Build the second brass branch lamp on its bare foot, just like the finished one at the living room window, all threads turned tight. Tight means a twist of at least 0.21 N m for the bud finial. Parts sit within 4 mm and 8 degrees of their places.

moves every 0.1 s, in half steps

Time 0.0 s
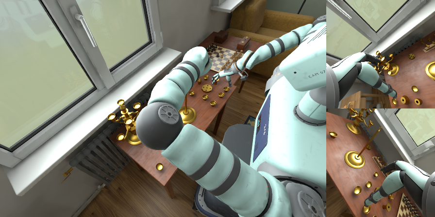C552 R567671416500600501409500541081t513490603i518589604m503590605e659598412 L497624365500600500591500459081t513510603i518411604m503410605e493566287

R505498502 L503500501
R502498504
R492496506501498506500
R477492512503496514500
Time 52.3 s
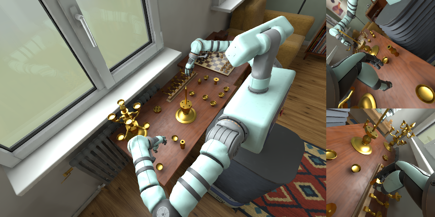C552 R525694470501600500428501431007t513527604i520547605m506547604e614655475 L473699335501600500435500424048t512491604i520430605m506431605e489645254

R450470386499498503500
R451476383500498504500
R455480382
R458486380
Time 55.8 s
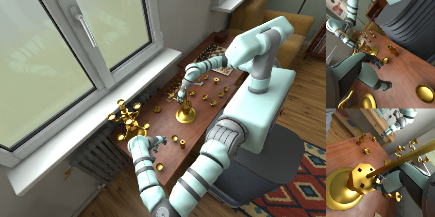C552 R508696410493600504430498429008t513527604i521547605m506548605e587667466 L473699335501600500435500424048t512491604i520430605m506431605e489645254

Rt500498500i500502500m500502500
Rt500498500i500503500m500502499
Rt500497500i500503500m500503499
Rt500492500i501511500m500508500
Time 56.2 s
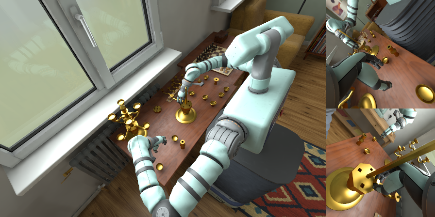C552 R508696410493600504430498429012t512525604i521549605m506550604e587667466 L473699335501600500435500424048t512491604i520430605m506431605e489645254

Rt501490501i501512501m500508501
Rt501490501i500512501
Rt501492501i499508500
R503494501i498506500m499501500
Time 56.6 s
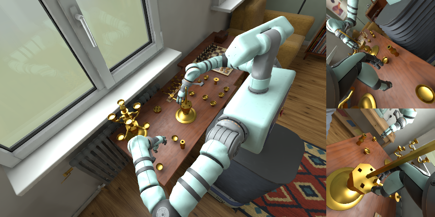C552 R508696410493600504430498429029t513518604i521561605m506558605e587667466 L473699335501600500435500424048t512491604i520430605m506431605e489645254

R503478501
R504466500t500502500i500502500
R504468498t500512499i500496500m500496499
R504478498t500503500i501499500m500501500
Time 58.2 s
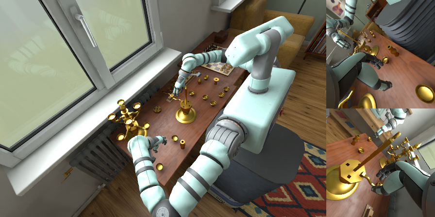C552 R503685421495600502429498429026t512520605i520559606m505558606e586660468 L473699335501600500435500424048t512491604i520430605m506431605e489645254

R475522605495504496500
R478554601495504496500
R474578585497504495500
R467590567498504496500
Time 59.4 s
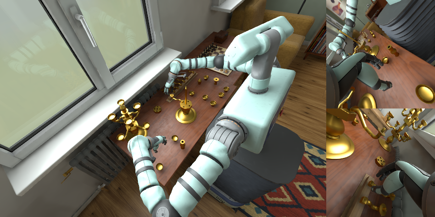C552 R489712448501600497426499433026t512520605i520559606m505558606e579666462 L473699335500600500435500424048t512491604i520430605m506431605e489645254

R504498498
hold
hold
R505514497i500499500
R505528497499502498500
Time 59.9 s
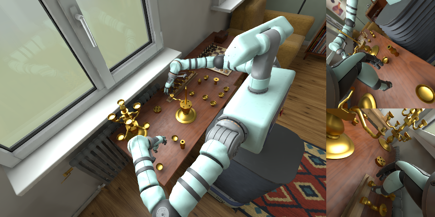C552 R489714448501600497426499433026t512520605i520559606m505558606e579666462 L473699335501600500435500424048t512491604i520430605m506431605e489645254

R506532499
R506526499
R505514497
R505504497
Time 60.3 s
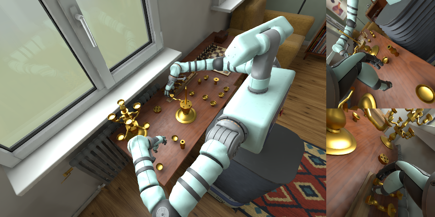C552 R489719448502600497426499433026t512520605i520558606m505558606e578668460 L473699335501600500435500424048t512491604i520430605m506431605e489645254

Rt501501500
hold
Rt501504500i500496500m500496500
Rt501507500i500494500m500494500
Ri500494500
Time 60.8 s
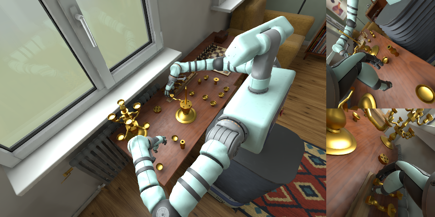C552 R489719448502600497426500433021t512521605i520555606m505555606e578668460 L473699335501600500435500424048t512491604i520430605m506431605e489645254

Rt501507500i500494500m500494500
Rt500508500i500494500m500494500
Rt500508499i500494499m500494499
Rt500509499i500495500m500498500
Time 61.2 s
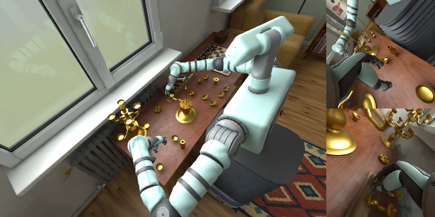C552 R489719448502600497426500433010t513526606i521549606m505549606e578668460 L473699335501600500435500424048t512491604i520430605m506431605e489645254

Rt500508498i499497499m500497499
Rt501516495i498493497m500494497
Rt502523491i497489495m499490495
Rt503525489i497488495m499489494
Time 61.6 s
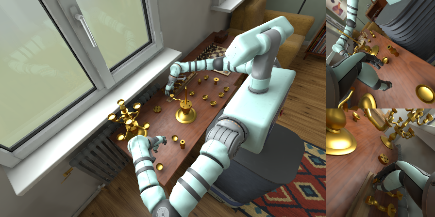C552 R489719448502600497426500433007t512529605i520548606m505548606e578668460 L473699335500600500435500424048t512491604i520430605m506431605e489645254

Rt503524490
R504500500
R504488500
R504476498
R504468498501500502500
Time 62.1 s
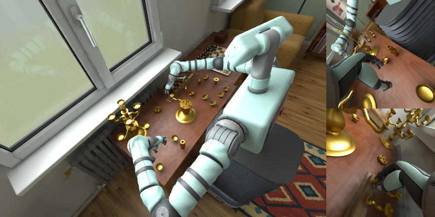C552 R489716448502600497426500433007t512529605i520548606m505548605e578668461 L472699335501600500435500424048t512491604i520430605m506431605e489645254

R506470499
R506482499
hold
hold
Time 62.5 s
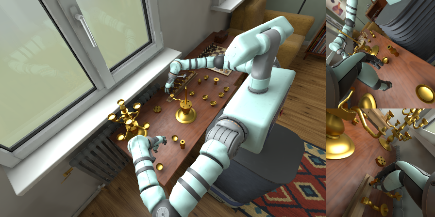C552 R489713448502600497426500433007t512529605i520548606m505548605e579666462 L473699335501600500435500424048t512491604i520430605m506431605e489645254

R512480494500496500500
R522458486501490502500
R528434476501482502500
R534416465501474502500
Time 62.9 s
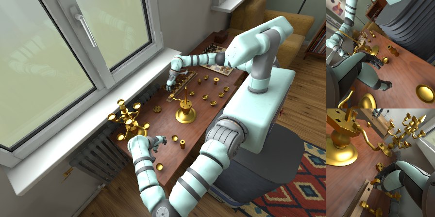C552 R493703444501600498433500426007t512529605i520548606m505548605e581662465 L473699335501600500435500424048t512491604i520430605m506431605e489645254

R535408450501466502500
R532408436501458502500
R527416421501448502500
R521428410501440502500
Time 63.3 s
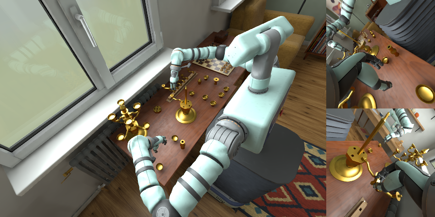C552 R498684429500600500462500408007t512529605i520548606m505548605e579652467 L473699335501600500435500424048t512491604i520430605m506431605e489645254

R516448404499434503500
R512468401497428504500
R510488405497426504500
R511506413499428503500e424486436
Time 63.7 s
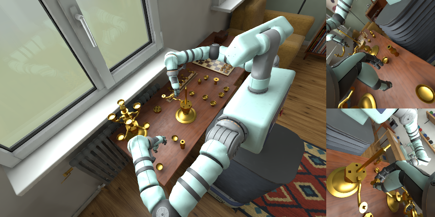C552 R500679409498600499514499401007t512529605i520548606m505548605e566645460 L473699335501600500435500424048t512491604i520430605m506431605e489645254

R520522429499430503500
R528534445497432504500
R535538468497440504500
R538538487496450502500
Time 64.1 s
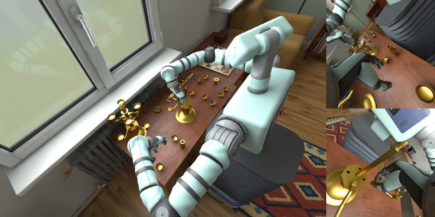C552 R505686399497600496559499419007t512529605i520548606m505548605e557644452 L473699335501600500435500424048t512491604i520430605m506431605e489645254

R536530500498464501500
R529520503498478501500
R518510504498490501500
R510502502500496500500
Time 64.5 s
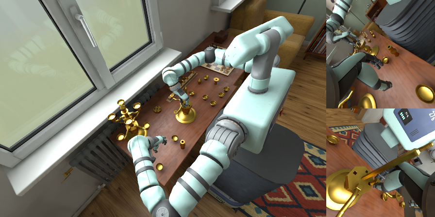C552 R509690400497600494570498429007t512529605i520548606m505548605e557645452 L473699335501600500435500424048t512491604i520430605m506431605e489645254

hold
hold
hold
R506508504498500501500
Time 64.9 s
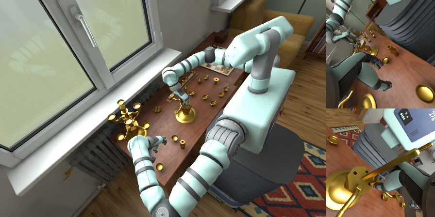C552 R509691400497600495570498429007t512529605i520548606m505548605e557644452 L473699335501600500435500424048t512491604i520430605m506431605e489645254

R507516505497498499500
R506518504
R504518500
R506516499
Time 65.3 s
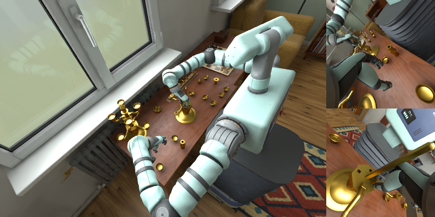C552 R510695400498600494571497429007t512529605i520548606m505548605e557646452 L473699335501600500435500424048t512491604i520430605m506431605e489645254

R506512499
R506506499
R506506499
hold
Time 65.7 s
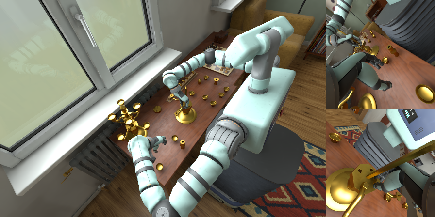C552 R510695400497600494571497429007t512529605i520548606m505548605e558647452 L473699335501600500435500424048t512491604i520430605m506431605e489645254

hold
hold
Rt502512497i499494498m499494498
Rt500499500i500499500m500499500
Ri500501500m500501500
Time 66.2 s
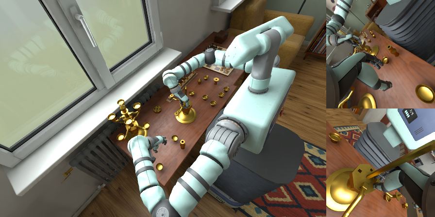C552 R510695400497600494571498429008t512528605i520548606m505549606e558647452 L473699335501600500435500424048t512491604i520430605m506431605e489645254

Rt500498500i500502500m500501500
Rt500498500i500503500m500502499
Rt500497500i500503500m500503499
Rt501491500i500510500m500508500
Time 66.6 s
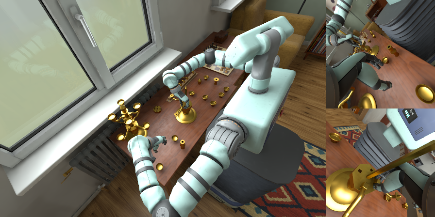C552 R510696400497600494571497429011t511527605i520550606m505551605e558647452 L473699335501600500435500424048t512491604i520430605m506431605e489645254

R504504500t501489500i500512500m500508500
Rt502489500i500512499m500505500
Rt502491500i500508499
hold
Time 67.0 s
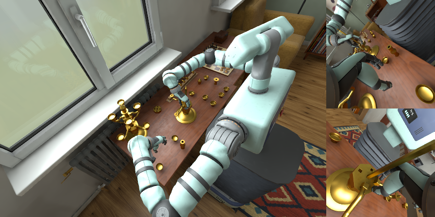C552 R510696400497600494571497429029t512519604i520562605m505558605e558647452 L473699335501600500435500424048t512491604i520430605m506431605e489645254

Rt501499500i500503500m500499500
Rt501510499i500497501m500496499
Rt501518496i499492499m500493497
Rt502523493i499489498m500491496
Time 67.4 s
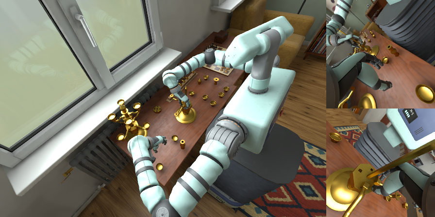C552 R510696400497600494571497429020t513525603i520561605m505555604e558647452 L473699335501600500435500424048t512491604i520430605m506431605e489645254

Rt502516495i499491498
R508492498t500489503i501501502m500507503
R507474496t499485504m500508503
R505464497t499485503m500508502
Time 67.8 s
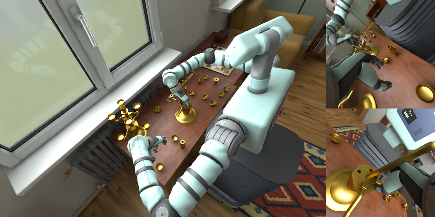C552 R510694400498600494571497430021t513523604i520557605m505557605e558646452 L473699335501600500435500424048t512491604i520430605m506431605e489645254

R506468499t500494501m500502500
R506478499t500501500
R504490500
Rm500499500
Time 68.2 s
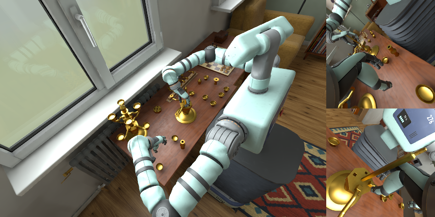C552 R510689400497600494571497429028t512519605i520558606m505559605e557643452 L473699335501600500435500424048t512491604i520430605m506431605e489645254

hold
hold
hold
R487488497500512500500
R466476500502526499500
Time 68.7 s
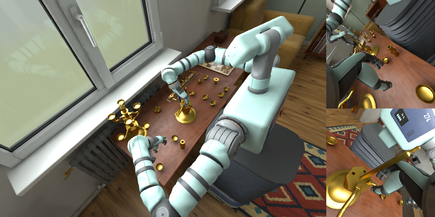C552 R507687400498600494566497425026t513519605i520558606m505559605e557643452 L473699335501600500435500424048t512491604i520430605m506431605e489645254

R456472516504546498500
R459474539504562498500
R484490569504570498500
R510508594504572498500e559536548
